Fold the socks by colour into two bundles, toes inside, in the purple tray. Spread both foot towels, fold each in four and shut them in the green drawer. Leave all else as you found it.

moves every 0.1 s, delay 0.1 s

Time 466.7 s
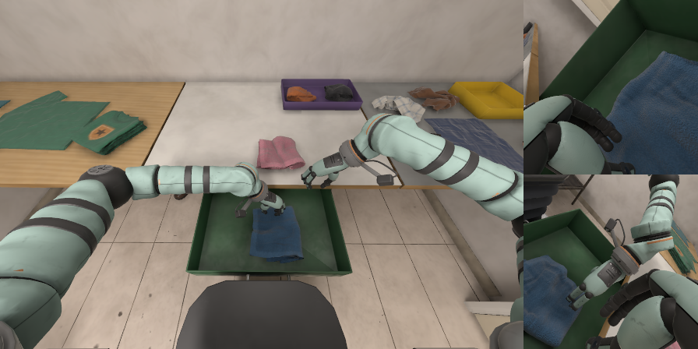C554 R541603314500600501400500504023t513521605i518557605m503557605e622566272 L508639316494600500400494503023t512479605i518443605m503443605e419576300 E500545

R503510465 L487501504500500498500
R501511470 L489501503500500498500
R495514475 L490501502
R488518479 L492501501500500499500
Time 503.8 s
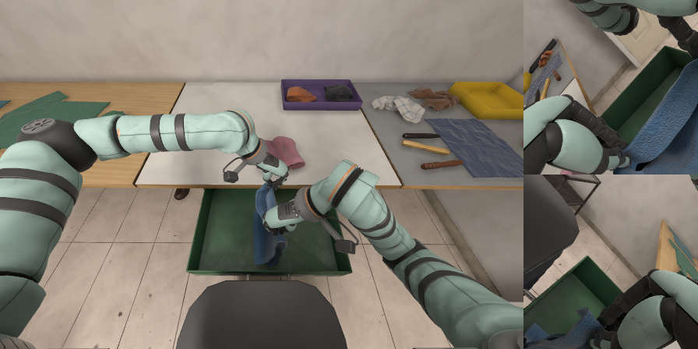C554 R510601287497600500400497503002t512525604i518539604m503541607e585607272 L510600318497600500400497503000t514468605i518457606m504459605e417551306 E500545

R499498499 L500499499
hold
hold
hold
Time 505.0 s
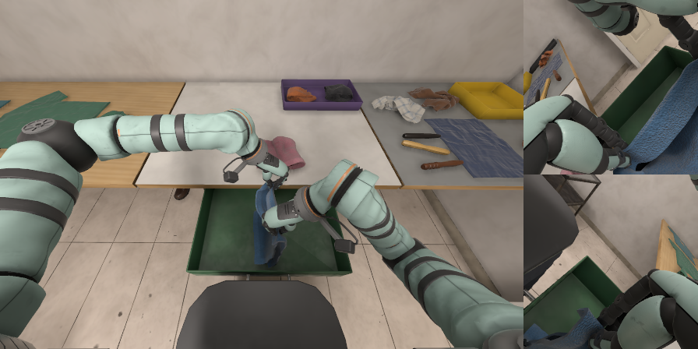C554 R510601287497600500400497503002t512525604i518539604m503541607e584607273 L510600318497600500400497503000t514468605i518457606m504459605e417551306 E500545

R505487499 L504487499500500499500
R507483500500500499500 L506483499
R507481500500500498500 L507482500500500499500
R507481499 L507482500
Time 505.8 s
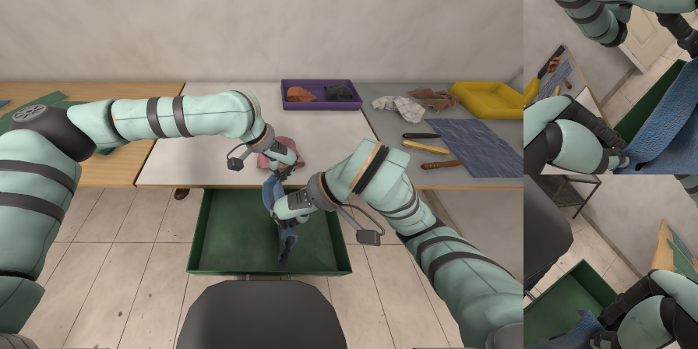C554 R514589287499600500400499502002t512525604i518539604m503541607e591594284 L515589318500600500400500503000t514468605i518457606m504459605e420545307 E500545

R497500499500500499500e496501501 L496500499
R493503499 L493503499
R490504500 L490504500
R488506500 L488506500
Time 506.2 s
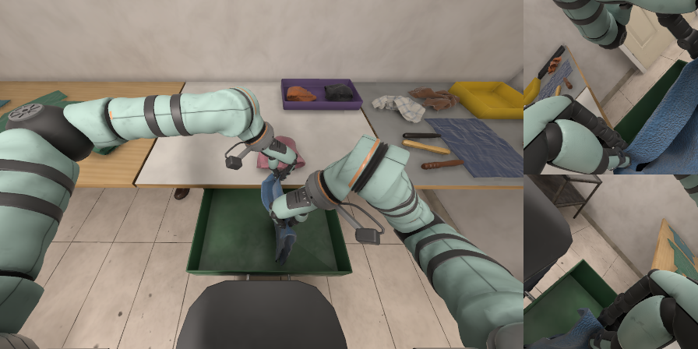C554 R513589287500600500400500502002t512525604i518539604m503541607e588595284 L513590318500600500400500503000t514468605i518457606m504459605e418546307 E500545

R487507500 L488507500
R487507499 L487507500
R487506499 L487506500
R488506499e486510496 L487506499
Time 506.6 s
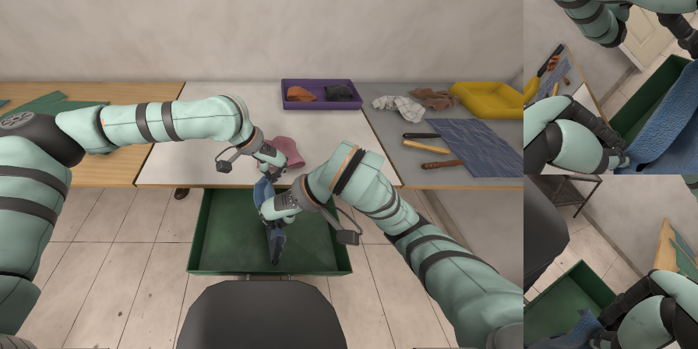C554 R507593287500600500400500502002t512525604i518539604m503541607e583598284 L508593319500600500400500503000t514468605i518457606m504459605e413549304 E500545

R488506499e486509496 L487506499
R487505499500500500500e486506498 L487506500
R486505500500500499500e486504499 L487505500
R485506499500500498500e485504500 L486505499
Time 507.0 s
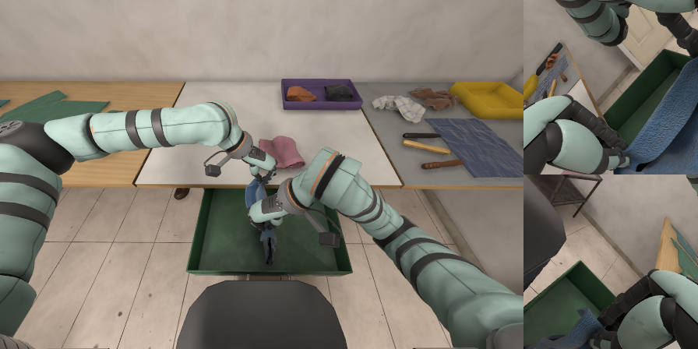C554 R501596288501600499400501502002t512525604i518539604m503541607e577601283 L502597319500600500400500503000t514468605i518457606m504459605e408550302 E500545

R485506499 L485506499
R485506499500500499500 L485507500
R484506499500500498500 L485507500
R484506499 L485506500
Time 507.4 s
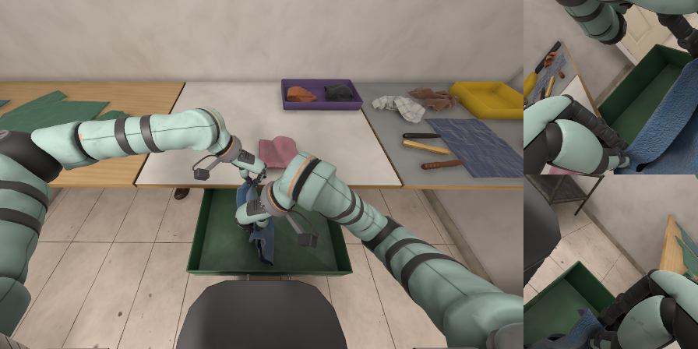C554 R495600288503600499400504502002t512525604i518539604m503541607e570602284 L495600319500600500400500503000t514468605i518457606m504459605e402553299 E500545

R485507499501500499500 L484507499
R485507499 L484507499
R484507499 L484507500
R484508499500500500500e492499501 L484508500
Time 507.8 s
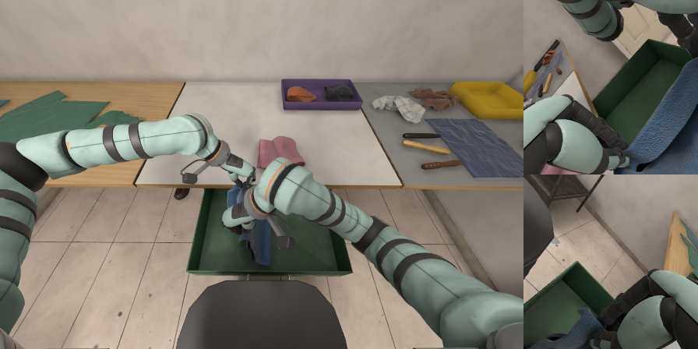C554 R488604288505600500400505502002t512525604i518539604m503541607e564604283 L488604320500600500400500503000t514468605i518457606m504459605e397554295 E500545

R484509499e496495506 L484509499
R483510499e495495506 L483510500
R482510499e494495505 L482510500
R482510499e493494505 L481511500
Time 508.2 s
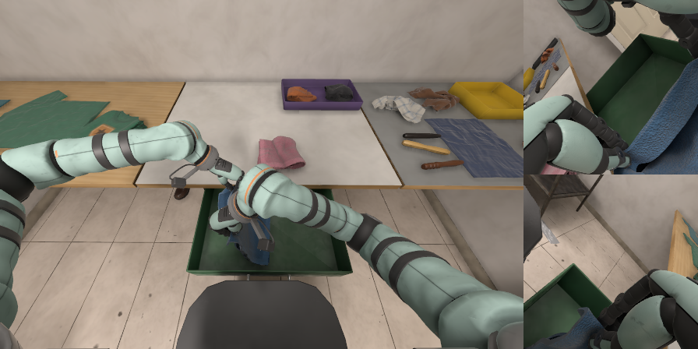C554 R480608288506600499400506502002t512525604i518539604m503541607e561601285 L480609320500600500400500503000t514468605i518457606m504459605e392556290 E500545

R481511499e493494506 L481512499
R481512499e492494506 L481512499
R481512499e492493506 L481512500
R482511499e491493506 L482512500
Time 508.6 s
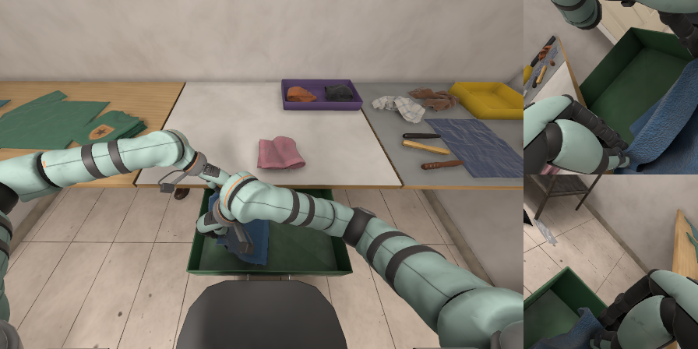C554 R471614289506600499400506502002t512525604i518539604m503541607e558598288 L471615320500600500400500503000t514468605i518457606m504459605e387558285 E500545

R482511499e489498501 L482512500
R483511499 L483511500
R483511499 L484511499
R484510499 L484510499
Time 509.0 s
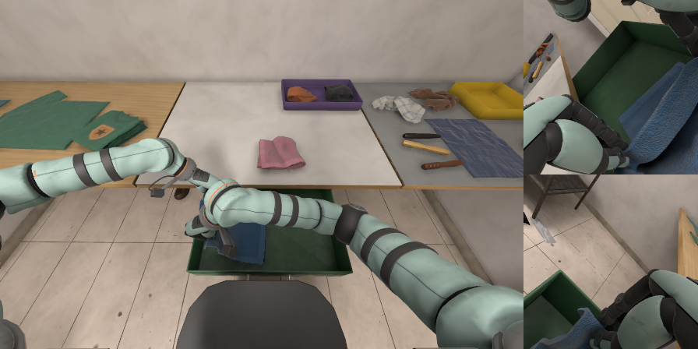C554 R463620289506600499400506502002t512525604i518539604m503541607e552598288 L463621321500600500400500503000t514468605i518457606m504459605e384560280 E500545

R486509499 L485509500
R487508499 L487508500
R489507498 L489507499
R494503499 L494503499
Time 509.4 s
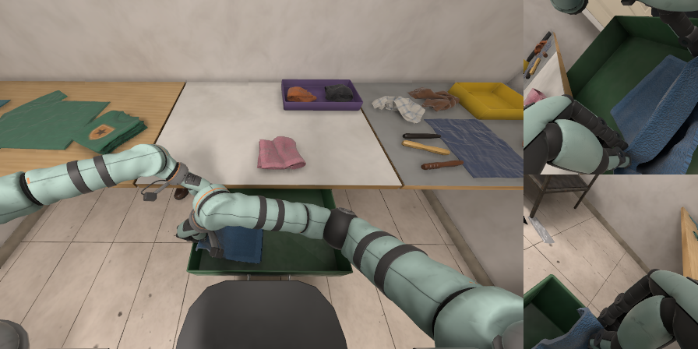C554 R456625289506600499400506502002t512525604i518539604m503541607e547599286 L456625321500600500400500503000t514468605i518457606m504459605e382561277 E500545

R499499499
hold
hold
hold
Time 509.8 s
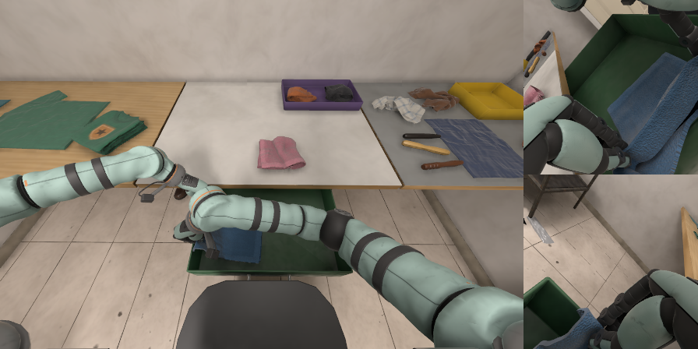C554 R455626289505600499400505502002t512525604i518539604m503541607e546599286 L455626321500600500400500503000t514468605i518457606m504459605e381561276 E500545

hold
R502503499500500501500 L504502500500501501500
R504507499500501502500 L506506500500501502500e506502508
R506508499500502502500 L508508499500501503500
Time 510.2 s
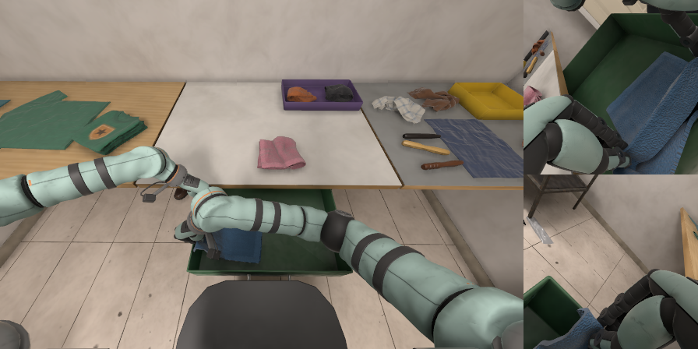C554 R456628289504600499400504503002t512525604i518539604m503541607e548600285 L457628321499600500400499504000t514468605i518457606m504459605e383562278 E500545

R507509498500502502500 L509509499501501503500
R507508498500501502500 L510508499501501503500
R507506498500500503500 L510506499500501504500
R508504499501500503500 L511504499500501504500
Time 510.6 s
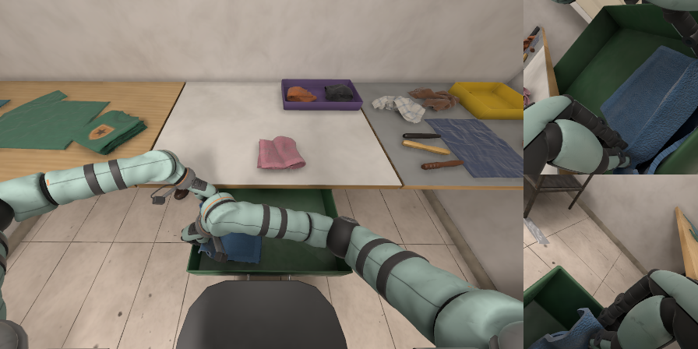C554 R458631289500600499400500504002t512525604i518539604m503541607e552604282 L460632321494600500400494505000t514468605i518457606m504459605e386564281 E500545

R510502499500500503500 L512502499501500504500
R512501498500500503500 L513500498501500504500
R513500498500500503500 L514499498500500505500
R514500498500500504500 L515500498500500505500i496528483
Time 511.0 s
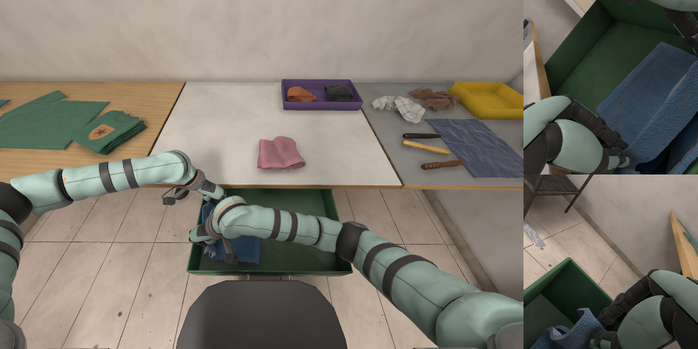C554 R463633288496600500400496504002t512525604i518539604m503541607e558606280 L465633320487599501401487505000t514468605i518457606m504459605e390564286 E500545

R515500498500500504500 L515500498501500505500
R514501498500500503500 L515500498501500505500
R513501499500500503500 L515500498500500505500
R513501499500500504500 L514501499500500504500
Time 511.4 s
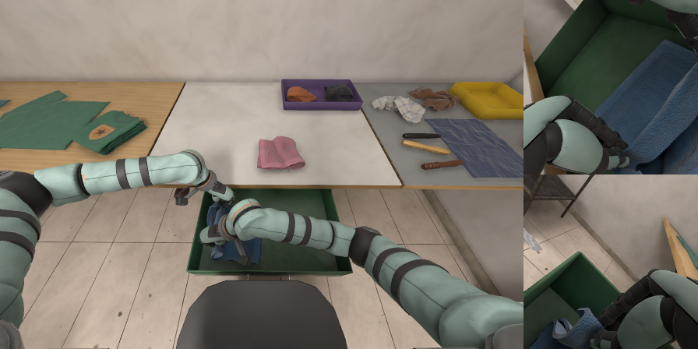C554 R468634288490600500401490505002t512526604i518539605m503541607e566608277 L471634320480598501402480505000t514468605i518457606m504459605e396565291 E500545

R513502499500500503500 L513502499501500504500
R513503498500500503500 L513503498501500504500
R513503498500500503500 L513503498500500504500
R512504498501500503500 L512503499500500504500
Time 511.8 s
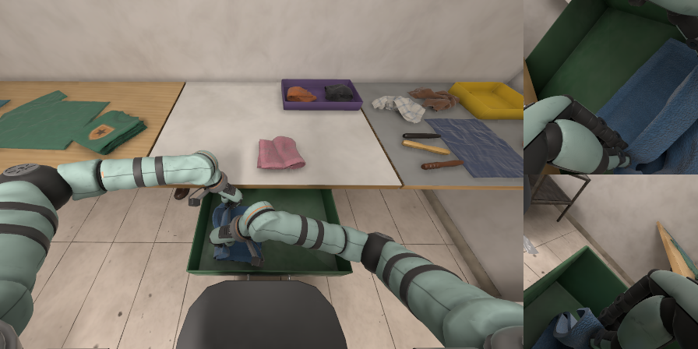C554 R474635288485599500401485505002t512526604i518540605m503541607e573609274 L477636319474596501404474505000t514468605i518457606m504459605e402566295 E500545

R511504499500500503500m502482488 L512504499501500504500
R512505498500500503500 L512505498501500504500
R512505498e513504489 L512505498500500503500
R512506498500500502500e512504489 L512506498500500503500
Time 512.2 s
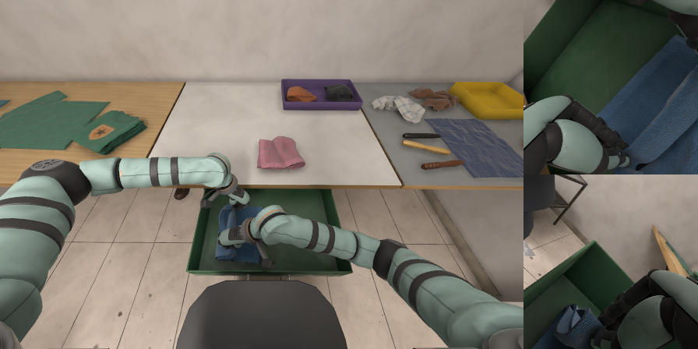C554 R478638287481598501402481504002t512526604i518540605m503541607e579611270 L482638319468595502405468505000t514468605i518457606m504459605e408568299 E500545

R511508498500500503500e513502490 L511507498501500504500
R512509498500500503500 L512508498501500505500
R512509498500500502500 L512509498500500504500
R510509499500500502500 L510509498500500503500
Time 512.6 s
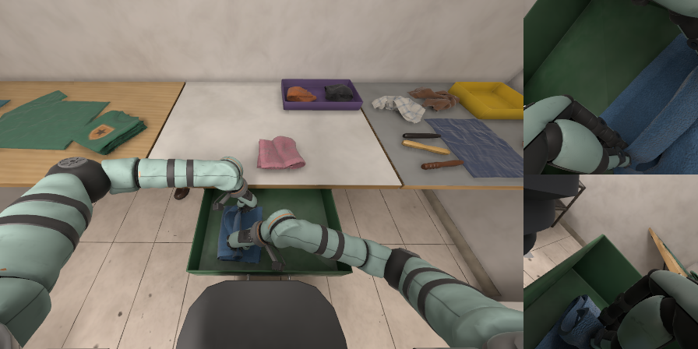C554 R483642287478597501403478505002t512526604i518540605m503541607e585611265 L486642319462593502408462505000t514468605i518457606m504459605e415570301 E500545

R508508498500500502500 L508507498501500503500
R505504498 L505503499
hold
L500499499500500500500
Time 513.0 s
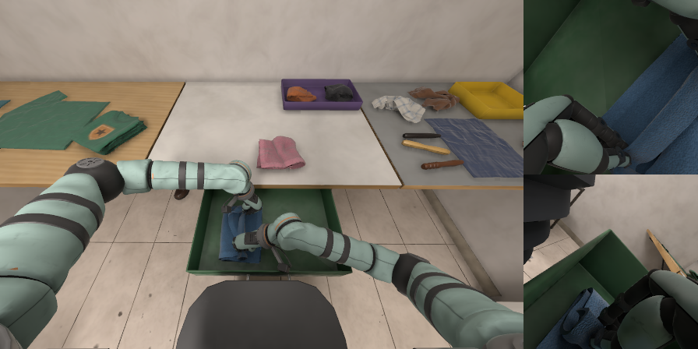C554 R485645287476597501403476505002t512526604i518540605m503541607e587611263 L489645318460591503409460505000t514468605i518457606m504459605e419571302 E500545

hold
Rt506542477i496474483m502483489 Lt505458472m501513492
Rt504532485i498484491m501492493 Lt503469483i498517490m500504495
Rt501508497i500509501m500512500 Lt500497497i499493500m500488500
Rt500489500i500523500m500519499 L501499500t499518500i500480500m500476501
Rt501484500i500522500m500523499 L501499500500500499500t499523500i500479499m501478501
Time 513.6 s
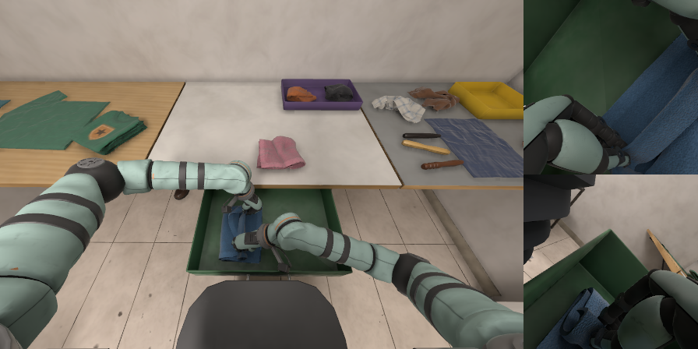C554 R485645287476597501403476505006t512528604i518545606m503548607e587611263 L489645318460591502409460505001t513466604i518452606m503453604e419571302 E500545

Rt501481500i500522498m501518497 L502498499t499523500i500481498m501483500
Rt500491500i500510499m500508498 Lt500510499i500492499m500494499
R501499499t500498500i500503500m500501499 L501499499i500498500m500498500
R501500499500500499500 L502499499500500499500t500499500
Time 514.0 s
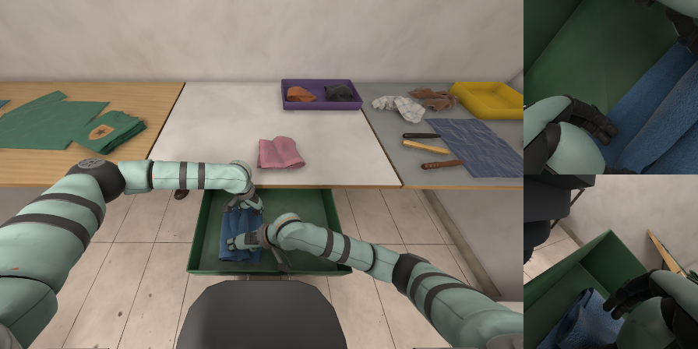C554 R486645287476597501403476505043t513511604i518567604m503567604e587611263 L489645318460592502408460505042t513488604i518433605m504434605e419571302 E500545

Rm500499501 L502499499i500502500
L501499499500500499500i500501500m500501500
L501499499
L501499499
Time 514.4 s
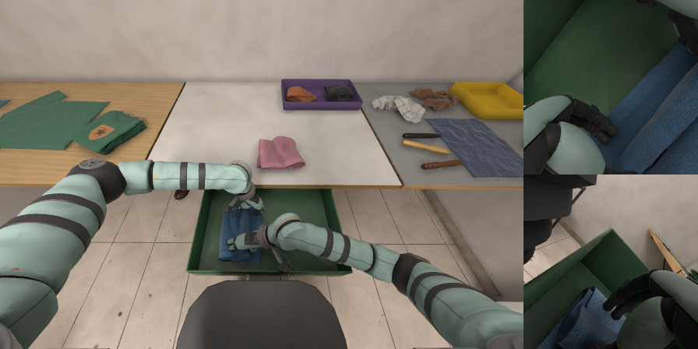C554 R486645287477597500403477505040t513513604i518566605m503566605e587611263 L490645318462592502408462505040t513487604i518434605m504434605e419572302 E500545

L501499499500500499500
L501499499
R500499500500500499500 L501499500
hold
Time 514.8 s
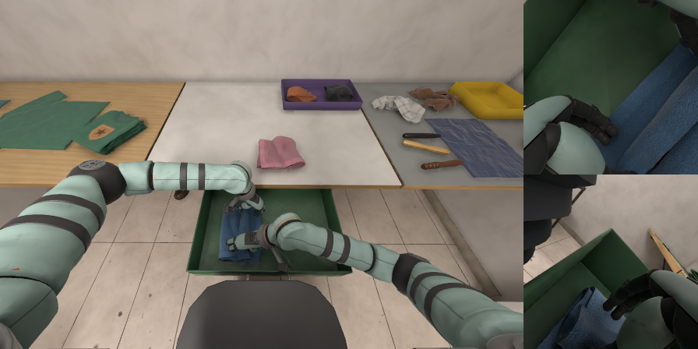C554 R486645287477597500403477505040t513513604i518566605m503566605e587611264 L490645318463593502407463505040t513487604i518434605m504435605e419572302 E500545

L501498499
hold
hold
hold
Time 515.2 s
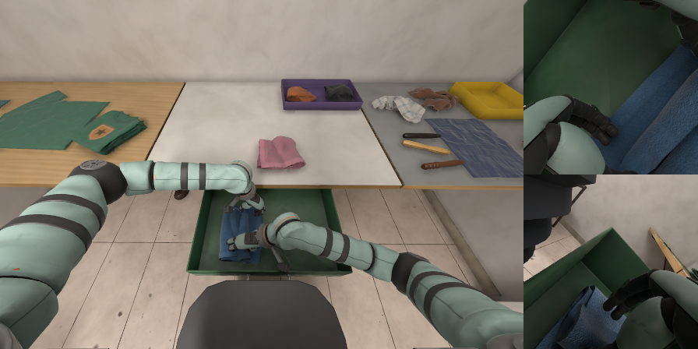C554 R486645287478597500403478505040t513513604i518566605m503566605e587611264 L491645318463593502407463505040t513487604i518434605m504435605e420572302 E500545

R500498499500500499500 L498490499500500496500t500494500i500505500m500505500
R500498499500500497500 L497482499500500492500t500489500i500511500m500511500
R499497500501500495500 L496481499500500491500t500488500i500511500m500512500
R499497500500500495500 L495483499499500491500t500489500i500511500m500512500
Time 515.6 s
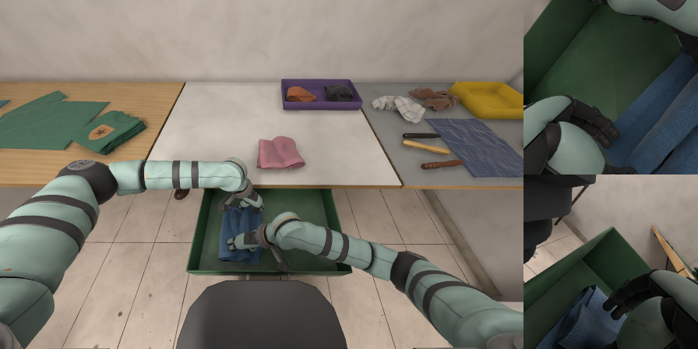C554 R486645287482598501402482505040t513513604i518566605m503566605e586611265 L490640318471596502404471505023t513479605i518443605m504443605e414571300 E500545

R499498500500500494500 L490489498499500492500t500496500i500504500m500501500
R499499500500500494500 L483495497500500493500t501490497i500506498m500503499
R498499500500500493500 L476497496500500494500t500499500i500502500m500502500
R498499500500500493500 L471499495499500494500t500497500i500503500m500505500
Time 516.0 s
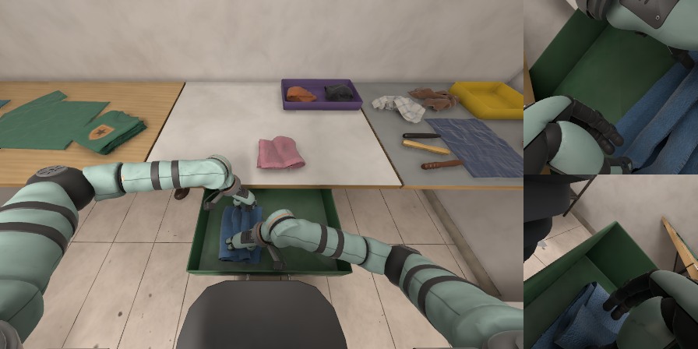C554 R486645287491600500401491505040t513513604i518566605m503566605e582610269 L483637318482598501402482505008t513470603i518450604m504448605e403570295 E500545

R498499500500500493500 L473499495499500495500
R499499500500500493500 L478499496500500497500t500496499i500502499m500502499
R499499501500500493500 L485501498500500498500t502480492i499512495m500507497
R499499500500500494500 L491505498500500498500t500497499i500501500m500501500
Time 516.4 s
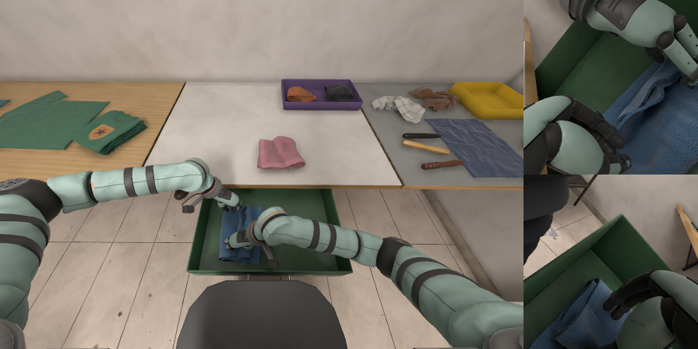C554 R485645288502600500400502505040t513513604i518566605m503566605e579609273 L474637317489599501401489505000t513466603i518454604m504453604e394570288 E500545

R500499500500500494500 L494510498500500498500t501487495i500507498m500505499
R500500500499500493500 L495512499t501496499i500503499m500501500
R499500500499500494500 L496513499500500499500t500507502i500496501m500498501
R499500500500500495500 L497513499t500508503i500498501
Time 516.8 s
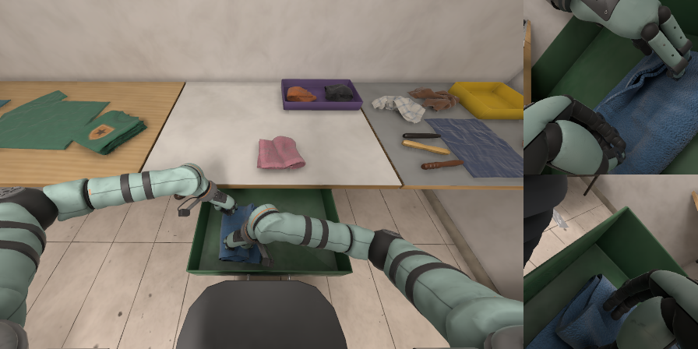C554 R485645288511599499401511505040t513513604i518566605m503566605e575607277 L471643316491600501401491505000t513463602i518454604m504455604e393573285 E500545

R500499500500500496500 L498510498
R500499499500500498500 L499506499500500500500i500500501
R501499499 L503502499
R502499499 L506499498
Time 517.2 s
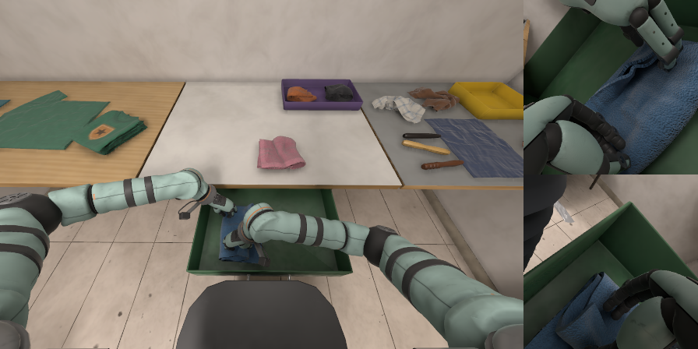C554 R485646288515599499401515505040t513513604i518566605m503566605e573606278 L471647316492600500400492505005t513469605i518452605m504453605e394575285 E500545

R504498499 L510498499
R506498499 L513498499
R506498499 L516498499
R507498499 L517498499
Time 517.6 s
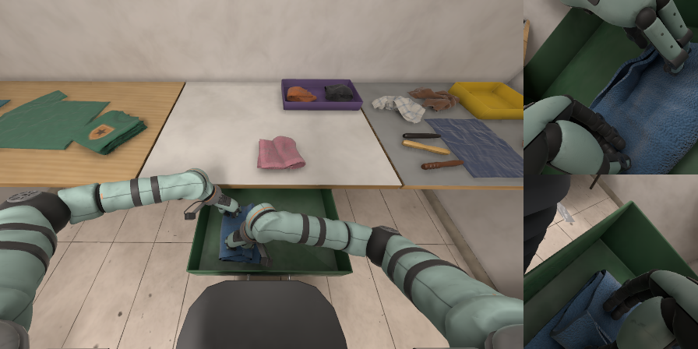C554 R487645288515599499401515505040t513513604i518566605m503566605e575606278 L476647316491600500401491505005t513470605i518452605m504453605e397576287 E500545

R508499499 L517498499
R507499499 L515498499
R507498499 L514498499
R509497499 L513498499
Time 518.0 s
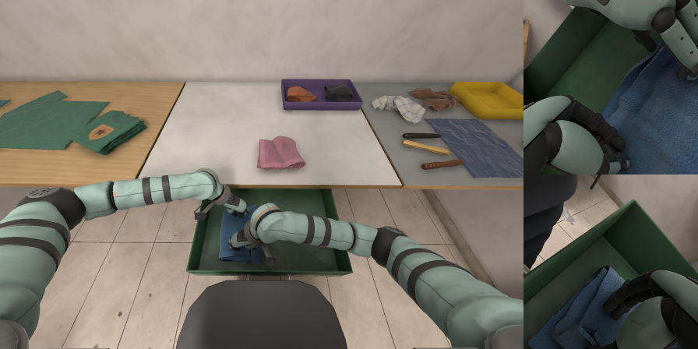C554 R490645288515599499401515505040t513513604i518566605m503566605e578606277 L483647316491600500401491505005t513470605i518452605m504453605e401578290 E500545

R510497499500500499500 L512497499
R511497499 L511497499
R511497499 L512497499
R511497499 L512497499
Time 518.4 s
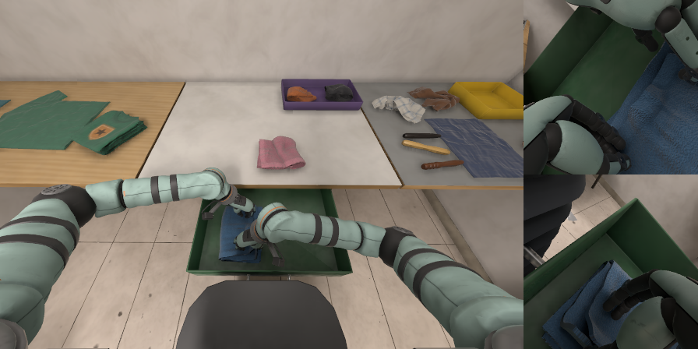C554 R495645288516599499401516505040t513513604i518566605m503566605e582605277 L488646316491600500401491505005t513470605i518452605m504453605e405579292 E500545

R511497499 L511497499
R511497499e509500495 L511497499
R510497499 L511497499
R510497499 L512496499
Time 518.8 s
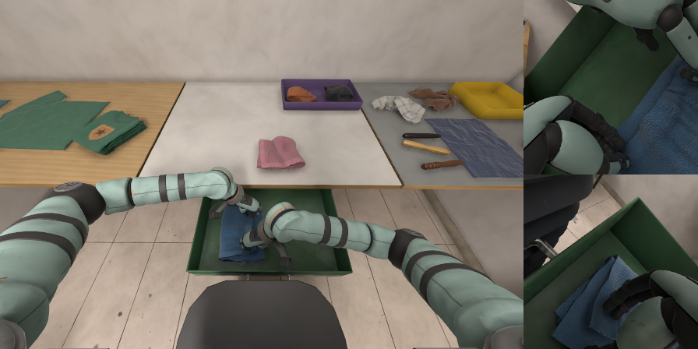C554 R499644288516599499401516505040t513513604i518566605m503566605e586604275 L493645316491600500401491505005t513470605i518452605m504453605e408579294 E500545

R510497500 L512496499
R510497500 L512497499
R510497499 L511497499
R509497499 L511497499
